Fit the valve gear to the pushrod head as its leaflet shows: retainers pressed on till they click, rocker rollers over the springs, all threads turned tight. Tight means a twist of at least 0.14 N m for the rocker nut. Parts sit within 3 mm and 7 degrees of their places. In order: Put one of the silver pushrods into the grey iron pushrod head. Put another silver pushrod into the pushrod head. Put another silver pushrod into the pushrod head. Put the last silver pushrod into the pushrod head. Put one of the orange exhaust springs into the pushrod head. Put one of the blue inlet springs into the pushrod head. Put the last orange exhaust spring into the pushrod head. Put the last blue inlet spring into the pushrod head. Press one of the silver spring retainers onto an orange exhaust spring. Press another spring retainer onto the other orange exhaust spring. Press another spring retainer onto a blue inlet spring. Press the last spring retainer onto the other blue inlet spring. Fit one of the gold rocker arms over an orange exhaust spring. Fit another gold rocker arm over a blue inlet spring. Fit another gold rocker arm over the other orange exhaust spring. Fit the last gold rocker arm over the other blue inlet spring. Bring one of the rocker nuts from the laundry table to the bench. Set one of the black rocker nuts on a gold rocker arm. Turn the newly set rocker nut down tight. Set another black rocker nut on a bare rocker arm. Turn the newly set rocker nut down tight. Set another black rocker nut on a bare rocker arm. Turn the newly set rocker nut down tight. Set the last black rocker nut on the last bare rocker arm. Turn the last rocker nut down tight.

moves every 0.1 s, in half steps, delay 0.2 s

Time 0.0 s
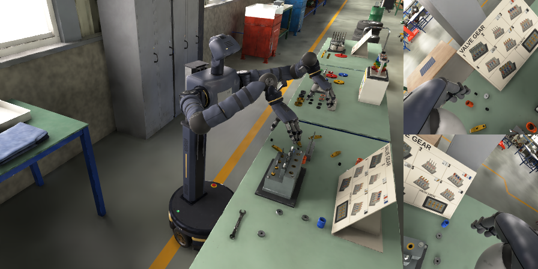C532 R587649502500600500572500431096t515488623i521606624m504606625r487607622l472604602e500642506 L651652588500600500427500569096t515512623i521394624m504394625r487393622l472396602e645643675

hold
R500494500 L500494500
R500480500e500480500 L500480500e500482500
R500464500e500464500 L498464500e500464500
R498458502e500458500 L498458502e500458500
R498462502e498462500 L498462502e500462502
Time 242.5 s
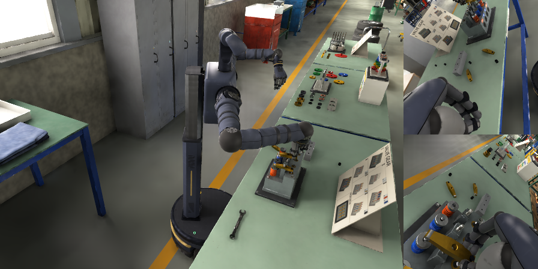C532 R611692525500600500538500593012t514532624i524559626m506558625r490543556l478542551e529644479 L627682706500600500484500599000t515457624i524448625m506449625r490459560l479460555e553643755

R500508498508510503500
R500510500
R500512500500502500500
R500518500
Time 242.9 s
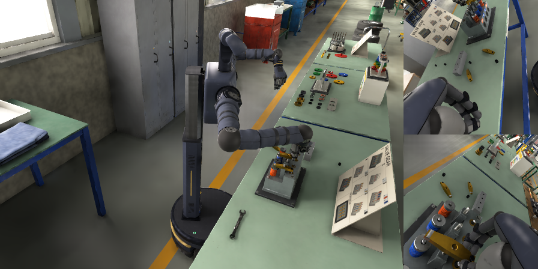C532 R611694524498600505545496589012t514532624i524559626m506558625r490543556l478542551e528644479 L627682706500600500484500599000t515457624i524448625m506449625r490459560l479460555e553643755

R498522500
R498524500
R500522500t504518494i498489496
R500514500
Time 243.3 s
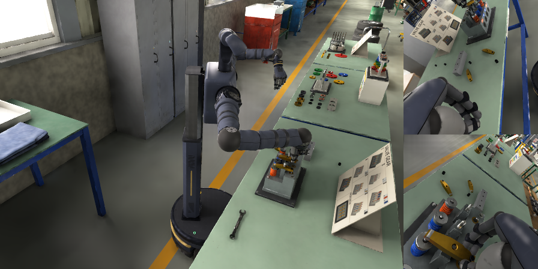C532 R611698525498600505546496589012t514532624i524559626m506558625r490543556l478542551e528644479 L627682706500600500484500599000t515457624i524448625m506449625r490459560l479460555e553643755

hold
hold
Rt502514496i498492498m500495498 L512500483
R500500500t501505499i499497499m500498499 L527500463
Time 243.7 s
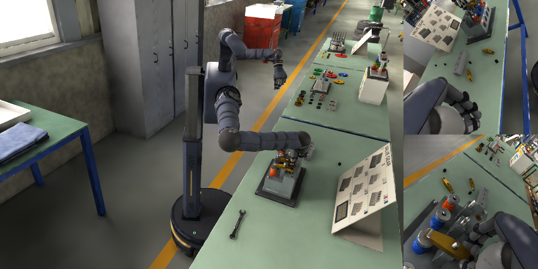C532 R611701525498600505546496589012t515532624i524559626m506558625r490543556l478542551e528644479 L627682706500600500484500599000t515457624i524448625m506449625r490459560l479460555e553643755

Rt500499500i500501500m500501500 L539500442e552470484
R502498500t500498500i500502500m500502500 L549500429e563468479
R500488500t500497500i500503500m500503500 L554496422e574468471
R500478498t500496500i500504500m500504500 L554500418e577470465
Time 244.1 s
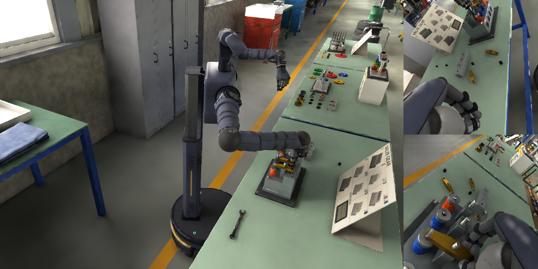C532 R611701525498600505546496589014t514531625i524560626m506559625r490543556l478542551e528644479 L632682699500600500484500599000t515457624i524448625m506449625r490459560l479460555e560640753

R502468498500498500500t500495500i500506499m500507500r500498504l500498504 L556500418498498500500e575474461
R506462497498494500500t501498500r500499504l500499503 L556500418e574476455
R513458495498488500500r500498507l501498506 L556500418
R519456494496486500500i500501500 L556500416
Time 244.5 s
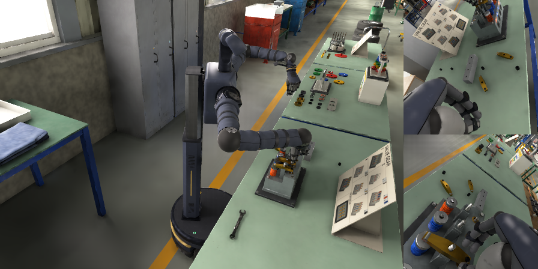C532 R611696524498600505545496589022t514527625i524565626m506564625r490542556l478541551e528644479 L644682681499600500484500599000t515457624i524448625m506449625r490459560l479460555e577633746

R523458493496482498500r500500504l500500503 L558500416
R523462491496480498500r500500502l500500502 L556500420e566488435
R521468490496482498500r500500502l500500502 L551500424e558488434
R515478494496486498500r500500502 L547500429e552494436
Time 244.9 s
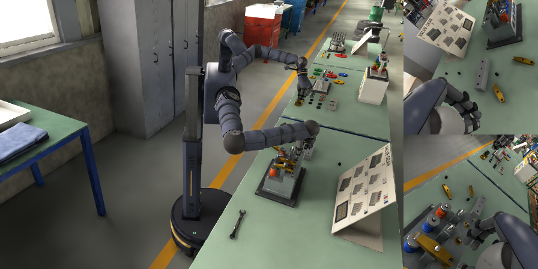C532 R615687523499600503535498594026t515526625i524568625m506567625r490540563l478539557e534647479 L657682662499600500484500599000t515457624i524448625m506449625r490459560l479460555e593630733

R508488497r500500502 L539500444
Rl501500501 L527498461
L513498479
hold
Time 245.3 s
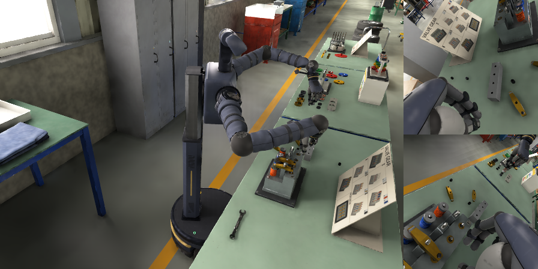C532 R619682521500600500526500597026t515526625i524568625m506567625r490541566l478539559e541649479 L668682647499600500484500599000t515457624i524448625m506449625r490459560l479460555e605628719

hold
hold
hold
hold
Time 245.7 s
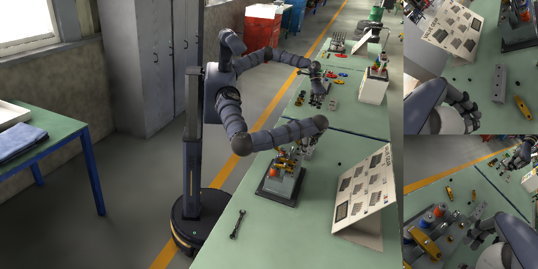C532 R619682521500600500526500597026t515526625i524568625m506567625r490541566l479539560e541649479 L669682644500600500484500599000t515457624i524448625m506449625r490459560l479460555e606628716

B500500502
B500500508
B500500517
B500500527
R502498504 L500502504 B500500535
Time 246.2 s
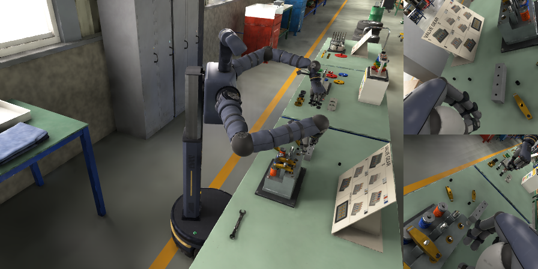C532 R619682522500600500525499597026t515526625i524568625m506567625r490541566l479539560e542649479 L669682645500600500483500598000t515457624i524448625m506449625r490459560l479460555e606628717

B500500542
L500500504 B500500549
B500500556
R500500502 B500500562
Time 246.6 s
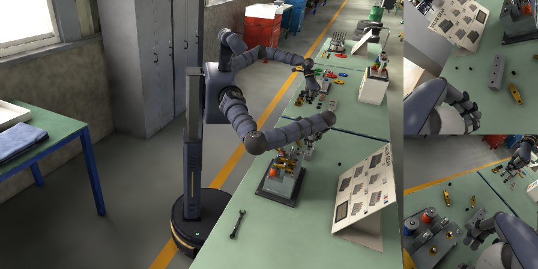C532 R631682535500600500513500599026t515526625i524568625m506567625r490541566l479539560e562649484 L665682664500600500471500596000t515457624i524448625m506449625r490459560l479460555e590628729

R500500502498498500500 B500500568
B500500572
R500498502500500500500 L498500502 B500500575
L498500502 B500500578
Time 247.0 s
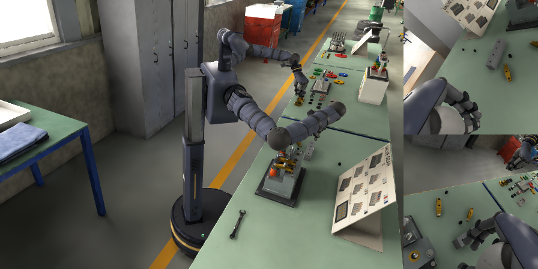C532 R643682556500600500495500600026t515526625i524568625m506567625r490541566l479539560e582649493 L655682688500600500455500589000t515457624i524448625m506449625r490459560l479460555e573628738

B500500580
B500500580
B500500580
B500500579
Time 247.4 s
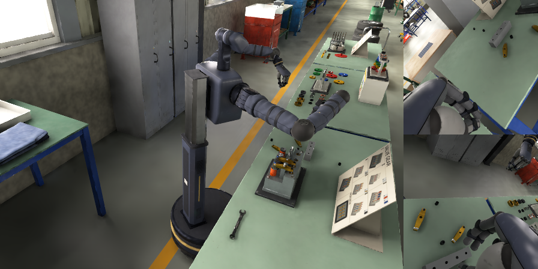C532 R655682588500600500472500596026t515526625i524568625m506567625r490541566l479539560e610649512 L634682719500600500435500576000t515457624i524448625m506449625r490459560l479460555e543628748

B500500576
B500500573
B500500569
B500500564
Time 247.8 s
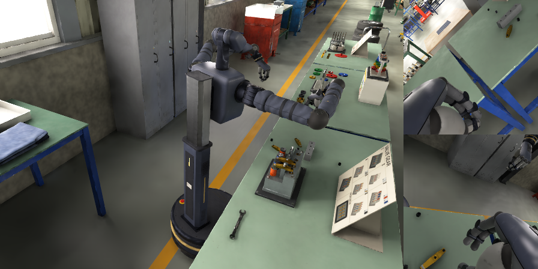C532 R658682622500600500449500586026t515526625i524568625m506567625r490541566l479539560e633649537 L606682744500600500419500558000t515457624i524448625m506449625r490459560l479460555e511628750

B500500558
B500500552
R500500498 B500500545
L502498498 B500500537
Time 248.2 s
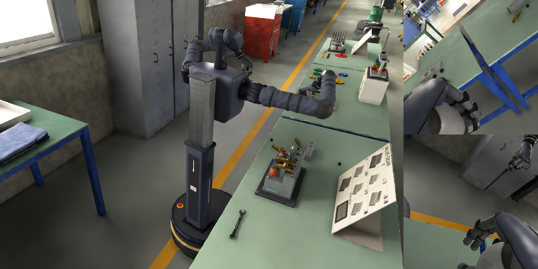C532 R654682652500600500432500573026t515526625i524568625m506567625r490541566l479539560e649649567 L577682761500600500408500539000t515457624i524448625m506449625r490459560l479460555e479629745

B500500528
R500500496 B500500519
L502500498 B500500511
B502500504
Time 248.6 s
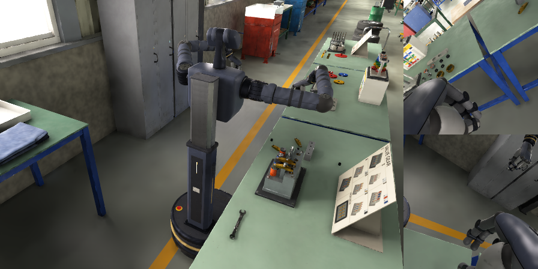C532 R650682666500600500425500566026t515526625i524568625m506567625r490541566l479539560e653649577 L563682766500600500404500529000t515457624i524448625m506449625r490459560l479460555e470628741

R502500498 L502500498 B510500500
B522500499
B534500500
B544500501
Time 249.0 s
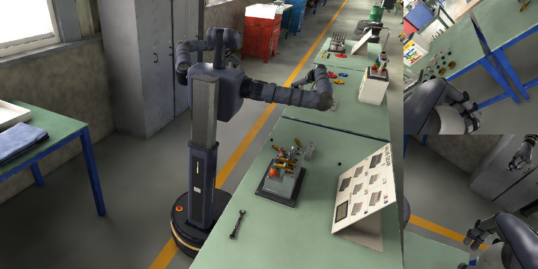C532 R649681668500600500423500564026t515526625i524568625m506567625r490541566l479539560e654649581 L560681767500600500404500527000t515457624i524448625m506449625r490459560l479460555e468628742

B552500501
B558500500
B561500500
B562500501
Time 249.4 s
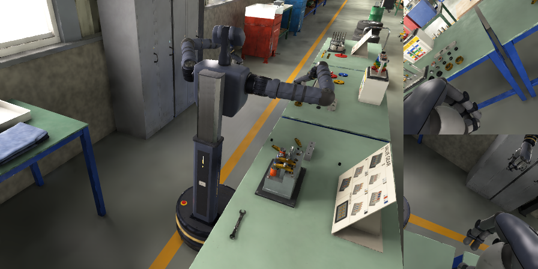C532 R658682686500600500423500564026t515526625i524568625m506567625r490541566l479539560e663649598 L569682784500600500404500527000t515457624i524448625m506449625r490459560l479460555e477628758

B559500501
B553500501
B545500500
B535500500
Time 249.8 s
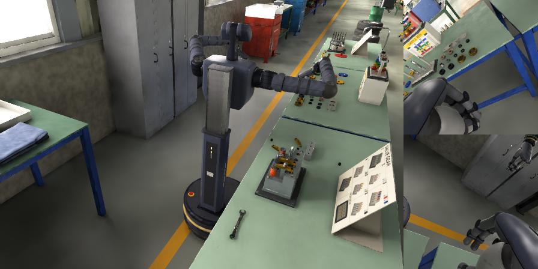C532 R671682710500600500423500564026t515526625i524568625m506567625r490541566l479539560e676649622 L582682808500600500404500527000t515457624i524448625m506449625r490459560l479460555e489628782

B523500500
B510500500
B502500498
B500500493
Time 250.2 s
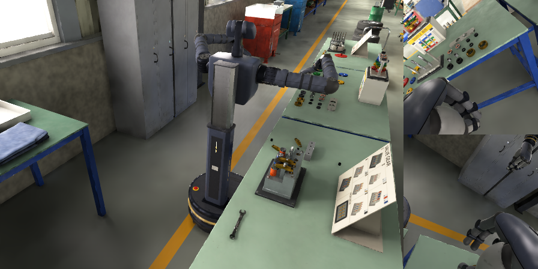C532 R679682725500600500423500564026t515526625i524568625m506567625r490541566l479539560e684649636 L590682823500600499404500527000t515457624i524448625m506449625r490459560l479460555e497628796

B500500486
R502502502 B499500480
L504502502 B499500474
R500500498 B500500468
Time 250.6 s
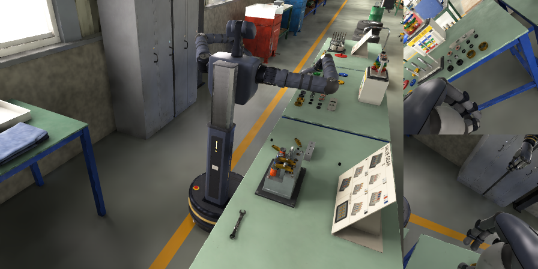C532 R679681722500600500425500566026t515526625i524568625m506567625r490541566l479539560e683649634 L592682822500600500404500529000t515457624i524448625m506449625r490459560l479460555e500628798

L500498496 B500500462
B500500458
R500500498 L502500500500502500500 B500500453
B500500448
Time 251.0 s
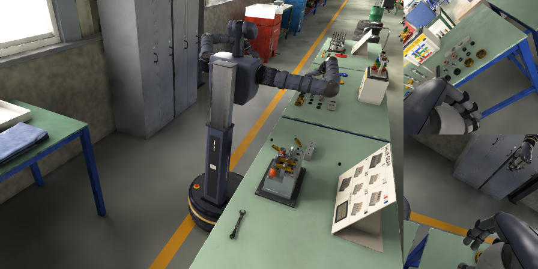C532 R684682709500600500431500573026t515526625i524568625m506567625r490541566l479539560e678649621 L606682817500600500408500538000t515457624i524448625m506449625r490459560l479460555e512628802

B500500442
R500500498 B500500438
R500500498500502500500 B500500435
R500500498 L500500498 B500500431
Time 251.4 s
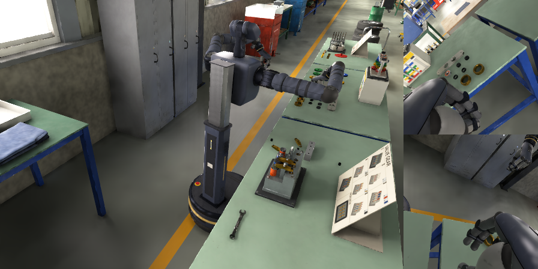C532 R687682687500600500444500583026t515526625i524568625m506567625r490541566l479539560e668649601 L629682806500600500415500553000t515457624i524448625m506449625r490459560l479460555e533629806

L500500498 B500500428
B500500425
B500500423
B500500420
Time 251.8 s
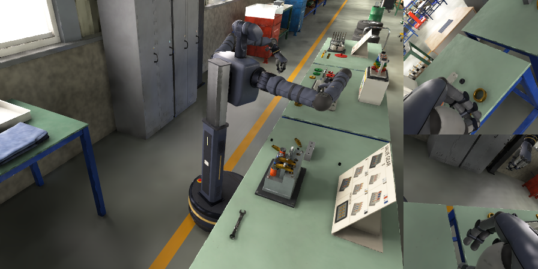C532 R687682657500600500463500593026t515526625i524568625m506567625r490541566l479539560e649649577 L655682786500600500428500570000t515457624i524448625m506449625r490459560l479460555e561629806

B500500418
B500500417
B500500417
B500500417
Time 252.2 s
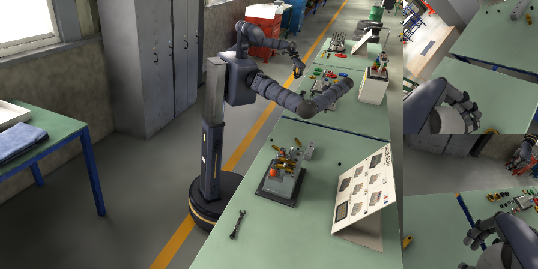C532 R678682623500600500487500599026t515526625i524568625m506567625r490541566l479539560e622649555 L678682756500600500448500585000t515457624i524448625m506449625r490459560l479460555e593629799

B500500417
B500500417
B500500418
B500500420
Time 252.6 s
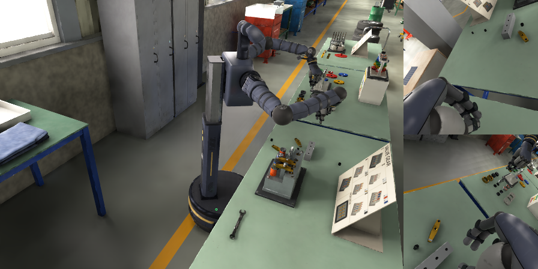C532 R661682592500600500513500599026t515526625i524568625m506567625r490541566l479539560e589649540 L695682720500600500471500596000t515457624i524448625m506449625r490459560l479460555e623629783

B500500422
B500500424
B500500427
B500500430
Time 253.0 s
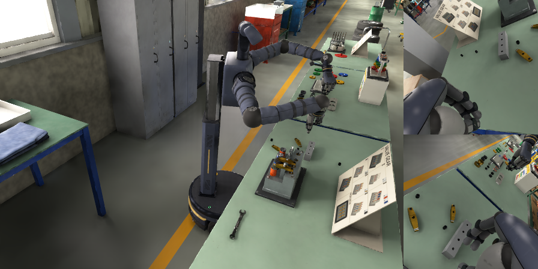C532 R637682566500600500537500593026t515526625i524568625m506567625r490541566l479539560e554649534 L701682682500600500496500600000t515457624i524448625m506449625r490459560l479460555e647629762

B500500434
B500500438
B500500442
B500500447
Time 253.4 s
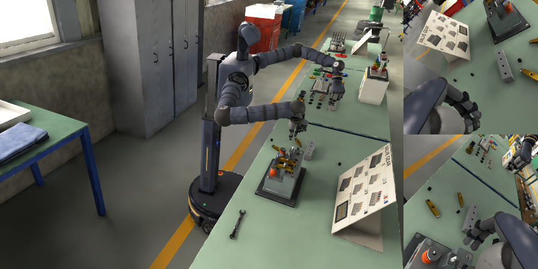C532 R611682550500600500556500583026t515526625i524568625m506567625r490541566l479539560e524649536 L699682649500600500518500598000t515457624i524448625m506449625r490459560l479460555e664629738

B500500452
B500500457
L502500502 B500500462
R502500502 L502500504 B500500468
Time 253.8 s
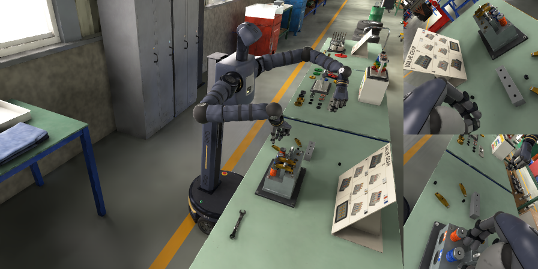C532 R587682540500600500570500571026t515526625i524568625m506567625r490541566l479539560e496649543 L692682621500600500535500594000t515457624i524448625m506449625r490459560l479460555e674629713

B500500474
B500500480
B500500486
R502498500500498500500 L502500502 B500500491
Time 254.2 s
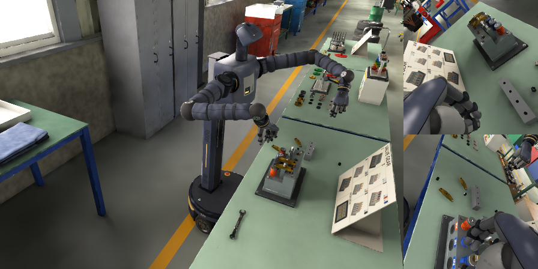C532 R575682538500600500576500565026t515526625i524568625m506567625r490541566l479539560e487649547 L687682609500600500543500590000t515457624i524448625m506449625r490459560l479460555e676629705

hold
hold
hold
L493508505500488500500t500497499i500501500
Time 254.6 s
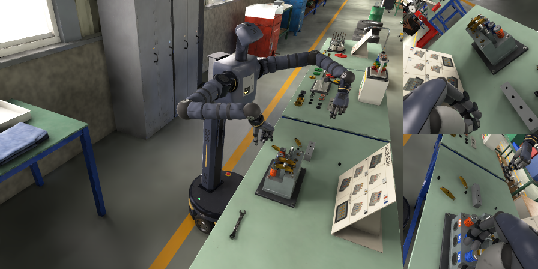C532 R571682537500600500578500563026t515526625i524568625m506567625r490541566l479539560e484649549 L685682605500600500546500589000t515457624i524448625m506449625r490459560l479460555e677629701

L486518512500476500500t500503500i500496501m500496500r499500502l500501501
L480526520500462500500t500512500i501489501m500487500r499500503l500501503
L475532523500452500500t500517500i501486500m500485500r499499503l500501504e491466543
L471536525500448500500i500488500m500486500r500500502
